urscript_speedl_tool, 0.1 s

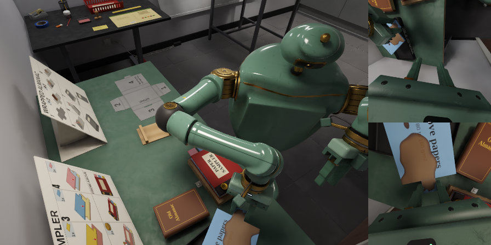R 166 658 245, -13 96 -23, -89 -1 45, 33. L 381 538 283, -28 91 -31, 92 35 18, 40. Base. Camera 773, 0 74 68, 100 0 0

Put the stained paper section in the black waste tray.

speedl(in_tool([0.070, 0.046, 0.042, 0.20, -0.02, -0.70]), a=5) # right
rq_move(201) # right
speedl(in_tool([0.000, 0.000, 0.000, 0.00, 0.00, 0.00]), a=5) # left
rq_move(163) # left
set_base([0.000, 0.000, 0.00])
